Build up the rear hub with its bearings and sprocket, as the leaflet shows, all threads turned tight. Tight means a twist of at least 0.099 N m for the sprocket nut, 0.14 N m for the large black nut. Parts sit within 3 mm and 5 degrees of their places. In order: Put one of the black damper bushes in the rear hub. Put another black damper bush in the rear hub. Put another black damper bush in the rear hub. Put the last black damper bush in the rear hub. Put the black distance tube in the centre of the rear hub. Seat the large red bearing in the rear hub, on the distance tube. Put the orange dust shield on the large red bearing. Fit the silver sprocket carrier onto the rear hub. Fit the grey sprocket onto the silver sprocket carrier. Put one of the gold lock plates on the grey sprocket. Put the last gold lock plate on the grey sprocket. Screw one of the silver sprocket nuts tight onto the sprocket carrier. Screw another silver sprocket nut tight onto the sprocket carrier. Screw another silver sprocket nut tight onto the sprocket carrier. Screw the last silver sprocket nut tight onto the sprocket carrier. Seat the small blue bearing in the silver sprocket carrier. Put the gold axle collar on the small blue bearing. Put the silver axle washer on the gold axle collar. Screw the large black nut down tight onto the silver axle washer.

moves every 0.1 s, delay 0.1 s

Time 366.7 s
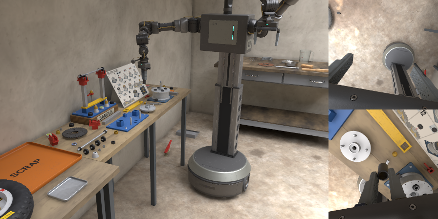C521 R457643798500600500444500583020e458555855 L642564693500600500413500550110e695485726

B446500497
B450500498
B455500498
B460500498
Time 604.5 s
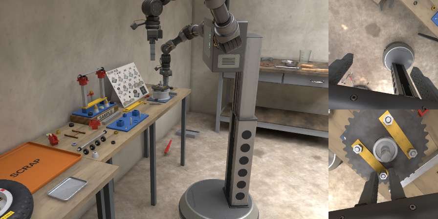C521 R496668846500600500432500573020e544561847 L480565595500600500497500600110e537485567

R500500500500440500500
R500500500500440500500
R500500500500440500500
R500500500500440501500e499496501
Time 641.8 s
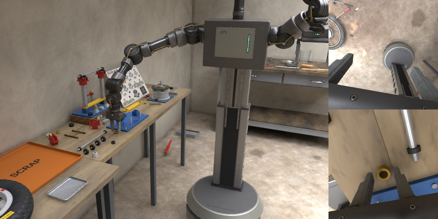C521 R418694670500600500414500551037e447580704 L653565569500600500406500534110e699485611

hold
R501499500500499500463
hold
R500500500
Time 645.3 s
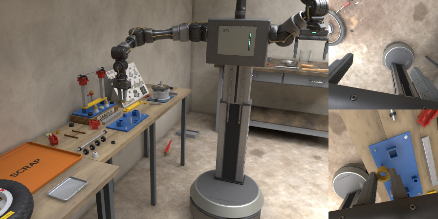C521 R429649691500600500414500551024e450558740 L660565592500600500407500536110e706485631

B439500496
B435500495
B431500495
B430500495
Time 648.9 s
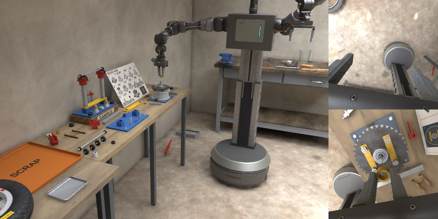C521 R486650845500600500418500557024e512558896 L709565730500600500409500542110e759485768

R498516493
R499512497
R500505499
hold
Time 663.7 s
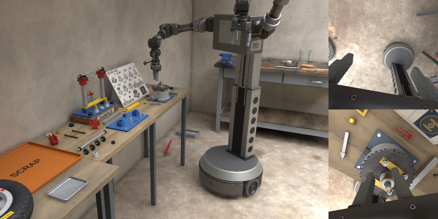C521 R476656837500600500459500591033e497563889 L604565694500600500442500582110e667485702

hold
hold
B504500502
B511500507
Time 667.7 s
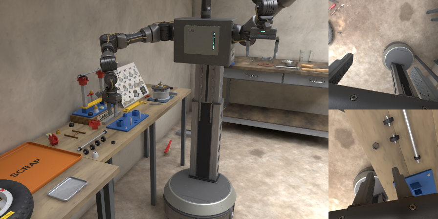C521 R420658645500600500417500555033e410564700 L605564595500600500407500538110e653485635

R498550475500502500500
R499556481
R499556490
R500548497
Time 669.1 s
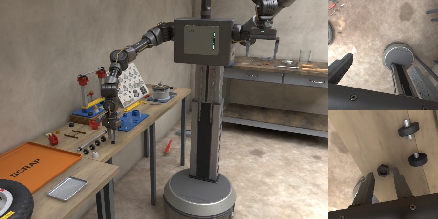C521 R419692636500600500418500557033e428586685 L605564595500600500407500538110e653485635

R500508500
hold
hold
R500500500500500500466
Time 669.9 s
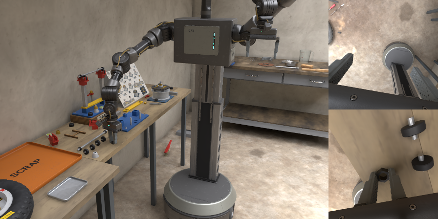C521 R419695636500600500418500557021e430589684 L605565595500600500407500538110e653485635

hold
R500486500e490487503
R500472500e482477506
R500455500
R500448502500497499500
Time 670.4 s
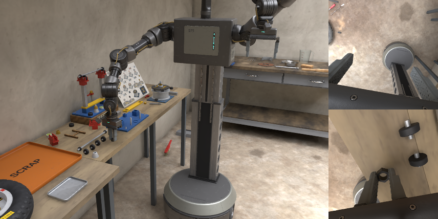C521 R419689636500600500418500557021e427585685 L605565594500600500407500538110e653485635

R501451505500484499500
R502462510500469500500
R503476514501457500500
R503486514501453500500e490479508
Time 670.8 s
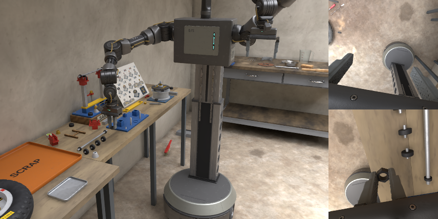C521 R420672638500600499406500533021e418573691 L605564595500600500407500538110e653485635

R503492514501451500500
R503494514500451500500
R503495515500451500500
R503496515500452500500
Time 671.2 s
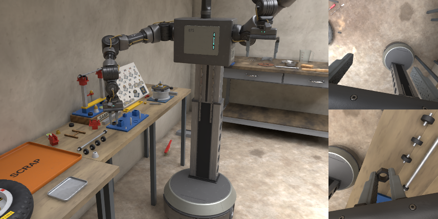C521 R421668644500600500405500469021e414566694 L605565595500600500407500538110e653485635

R503495514500451499500e494486506
R503496514500451499500e495486504
R503495514500452500500e495484506
R503495514500451500500
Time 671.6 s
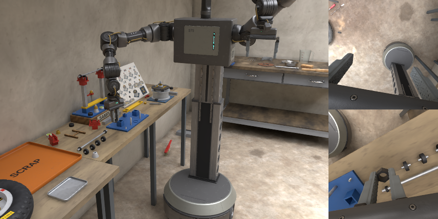C521 R422667649500600500444500417021e412561697 L605564595500600500407500538110e653485635

R503495514500451500500e494493511
R503495515500451500500e493497513
R503496515500452500500e494497511
R503496514500454500500e494498512
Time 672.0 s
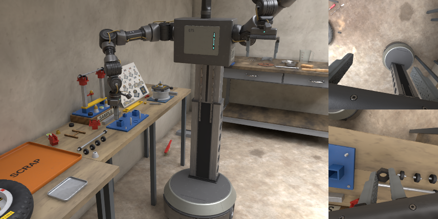C521 R424665655500600500506500400021e409558700 L605565595500600500407500538110e653485635

R502496511500461500500e495498511
R502497508500471500500
R501498504500484500500
hold
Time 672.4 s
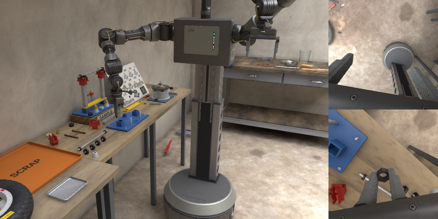C521 R424664659500600500551500414021e408557704 L605564595500600500407500538110e653485635

hold
R500500500500500500500
hold
B498500498
B491500492
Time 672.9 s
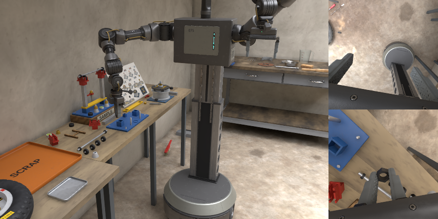C521 R425664659500600500553500415021e407556704 L605564595500600500407500538110e653485635

B481500482
B470501472
R500498505 L500497506 B460501464
R499498506 B451502457
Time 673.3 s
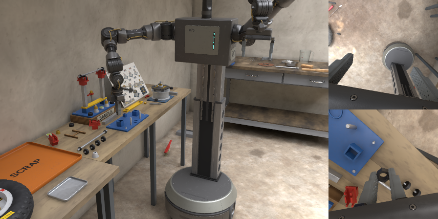C521 R424664675500600501548501412021e409556718 L600565599500600501410500543110e651485637

L500498504 B444502451
B439503445
B433503440
B430504435
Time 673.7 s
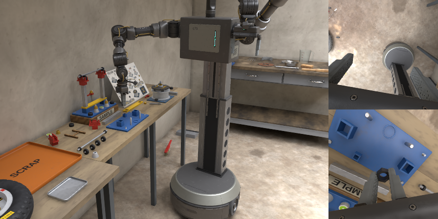C521 R427664719500600500534500406021e418556760 L590565617500600500417500556110e647485645

B430504435
R501499502 L501499502 B430504435
B431504438
B435504440
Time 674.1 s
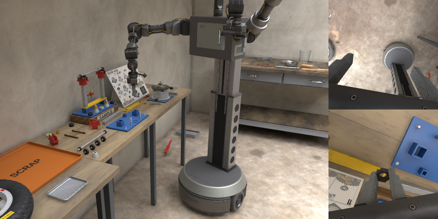C521 R440664771500600500516500401021e439556813 L581564641500600500429500571110e642485657

B441503445
B447503452
L500501497 B454502459
R499500498 B463502467
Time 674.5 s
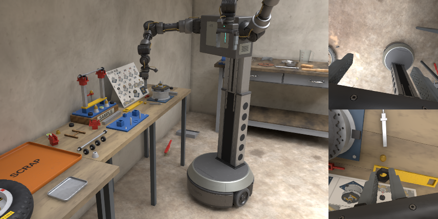C521 R459663812500600500500500400021e466557855 L577564661500600500442500581110e639485668

B472501476
R499501497 L499502497 B482501484
R499501496
L499502496
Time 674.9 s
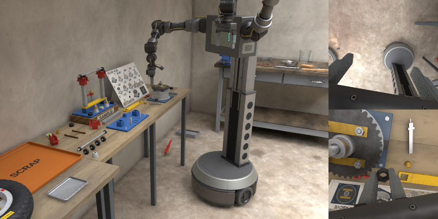C521 R469663827500600500494500400021e481556873 L578564669500600500447500585110e640485673

hold
hold
hold
hold
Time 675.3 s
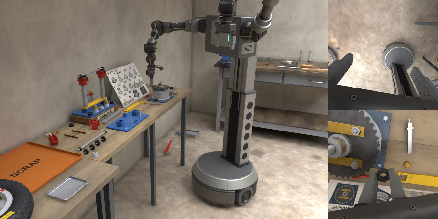C521 R468664825500600500494500400021e481557873 L577565668500600500447500585110e640485673

hold
hold
hold
hold
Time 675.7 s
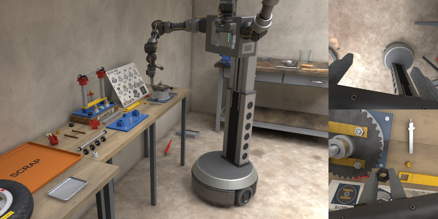C521 R468664827500600500493500400021e481557873 L577564668500600500447500585110e640485673

hold
R503497503500488500500
R506495506500475500500
R509493508500462500500e503498513
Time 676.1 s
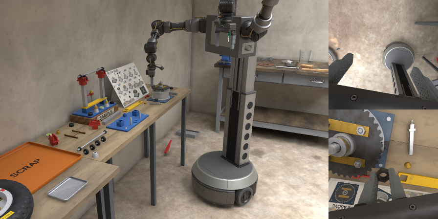C521 R469663827500600500503500400021e481556873 L577564668500600500447500585110e640485673

R510492509500454500500
R511491510500450500500
R511491510500448500500
R511490510500449499500e504495515
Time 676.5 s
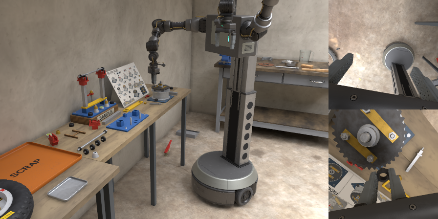C521 R473660830500600500559500419021e482554878 L577565668500600500447500585110e640485673

R512490510500448499500
R512490510500449499500
R511490510499448500500
R511491510500448500500e505498516 Le500500499
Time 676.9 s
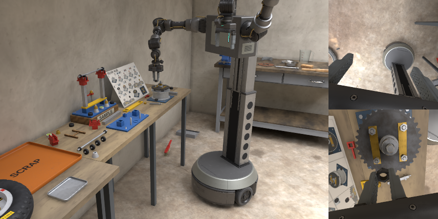C521 R477656834500600500597500476021e483552883 L577564668500600500447500585110e640485673

R511491510500448500500
R511491511500449500500
R511492510500449500500
R511495510500449500500
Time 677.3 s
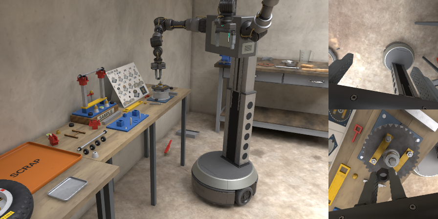C521 R481653838500600500590500543021e485551889 L577565668500600500447500585110e640485673

R511499510500451499500
R508508508500462499500e502501503
R506515505500474500500
R503513502500487500500
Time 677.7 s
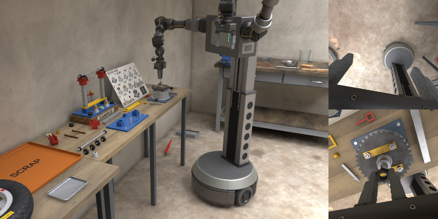C521 R485654842500600500551500586021e487550892 L577564668500600500447500585110e640485673

hold
hold
hold
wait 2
R499501500500500501500
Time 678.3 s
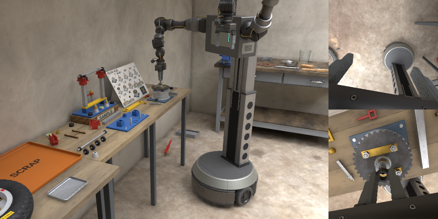C521 R486656842500600500545500589021e487552892 L577564668500600500447500585110e640485673

R498502500
R499504501
R500506501
R500508500
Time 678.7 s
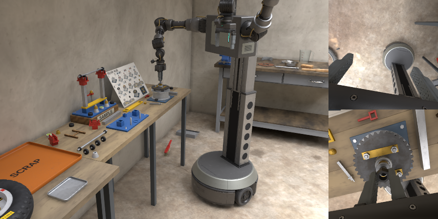C521 R485657842500600500545500589021e487552892 L577565668500600500447500585110e640485673

R500508500
R500505500
hold
hold
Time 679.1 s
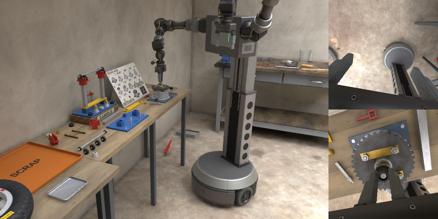C521 R485660842500600500545500589021e487554891 L577565668500600500447500585110e640485673

R500501500500500500510
R500501500500500500509
hold
hold
hold
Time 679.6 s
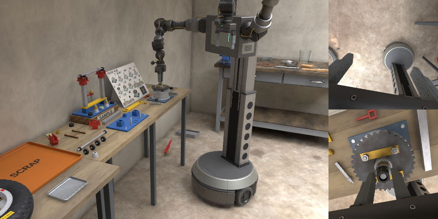C521 R485660842500600500545500589030e486554891 L577565668500600500447500585110e640485673

R500499500
R500498499500500500470
hold
hold
hold
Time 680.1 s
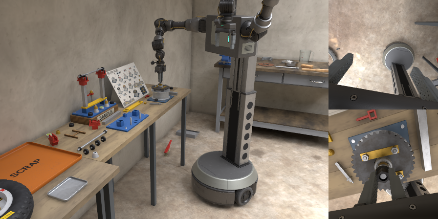C521 R485660842500600500545500589021e486554891 L577564668500600500447500585110e640486673

R500498499500503500500
R500498499500522500500
R500498499500544500500
R500498499500558500500e501503501
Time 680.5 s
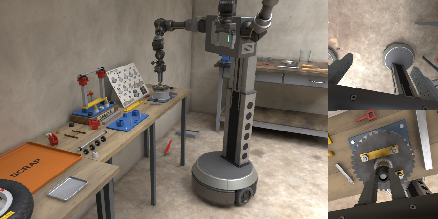C521 R485660842500600500553500585021e487554891 L577564668500600500447500585110e640485673

R500498499500561500500
R500498499500561500500
R500498499500562500500e501502500
R499498499501562500500
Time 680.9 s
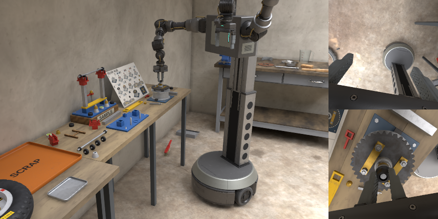C521 R485660842500600500597500524021e487556892 L577564668500600500447500585110e640485673

R499498499501562500500
R499499499500562500500
R499499499500562500500e501503501
R499498499500562500500
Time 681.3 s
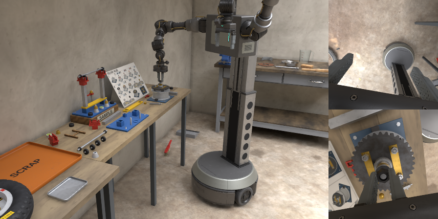C521 R485660842500600500584500446021e487557893 L577564668500600500447500585110e640485673

R498498499500562500500
R498498499501562500500e500501501
R498498499501561500500
R498498499501562500500
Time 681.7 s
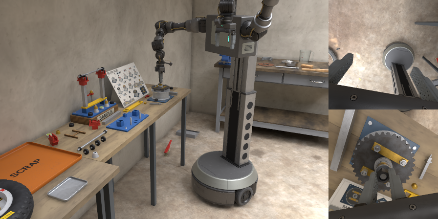C521 R485660842501600500518500402021e488558893 L577564668500600500447500585110e640485673

R498498499501562500500
R498498500501562500500e501502502
R498498500501562500500
R498498500501562500500e500499501
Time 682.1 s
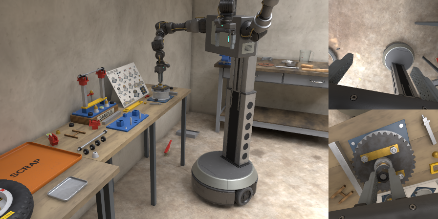C521 R485660842501600500441500419021e488560894 L577564668500600500447500585110e640485673

R498498500501562500500
R499498500501562500500
R499498500501562500500
R499498500501562500500e500500501
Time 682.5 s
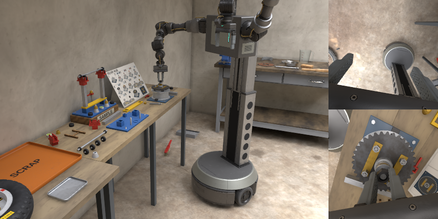C521 R485660842500600499401500487021e489561895 L577564668500600500447500585110e640486673

R499498500501562500500
R499498500501562500500
R499498500500562500500
R500498500500562500500e501502501
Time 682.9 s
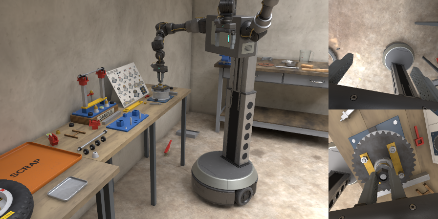C521 R485660842500600499422500563021e489562895 L577564668500600500447500585110e640485673

R500498500500557500500
R500498500500538500500
R500498500500518500500
hold
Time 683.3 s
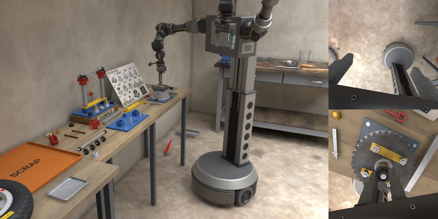C521 R485660842499600500483500599021e489563896 L577564668500600500447500585110e640485673

hold
hold
R500498500500500500510
R500498500500500500509
hold
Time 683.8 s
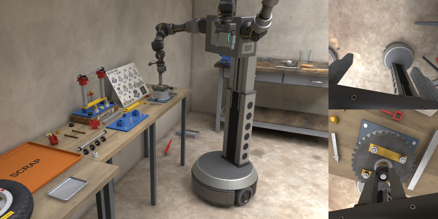C521 R485660842499600500487500599021e490563896 L577565668500600500447500585110e640485673

hold
R501500500500487500500
R500501500500466500500
R500501500500448500500e498495497
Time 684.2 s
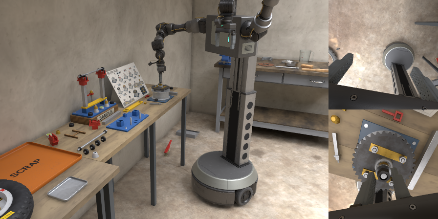C521 R485659842499600500483500599030e490563896 L577565668500600500447500585110e640485673

R500500500500442500500
R500499500500440500500
R501500501500439500500
R500500501500440500500
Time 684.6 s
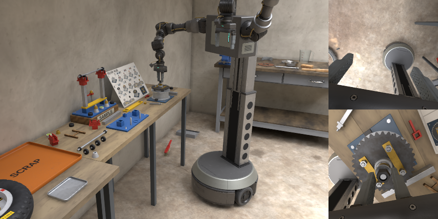C521 R485660841500600499422500562030e489561895 L577565668500600500447500585110e640486673

R500500500500439500500e498496497
R500500500500440500500
R500499499500439500500
R501500500500439500500
